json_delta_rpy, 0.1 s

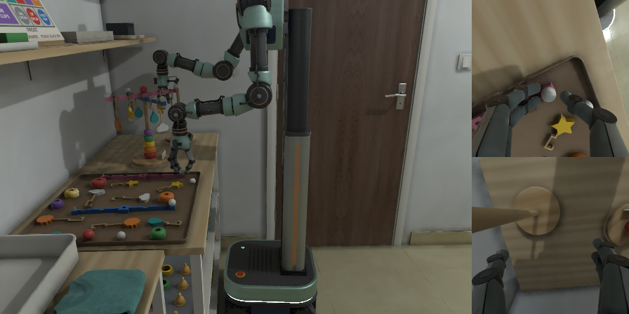R 542 -218 1038, 0 0 -100, 0 100 0, 126, tips 0 -75 146, 12 74 147, -12 74 147. L 363 264 861, 0 0 -100, -91 42 0, 29, tips 0 24 145, 12 -23 147, -12 -23 146. Base. Camera 39 1633 1390, 7 -94 -33, -100 -7 -2

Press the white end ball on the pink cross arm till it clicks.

{"left": {"position": {"x": -0.1, "y": -0.3, "z": 5.1}, "grip": 0.24}}
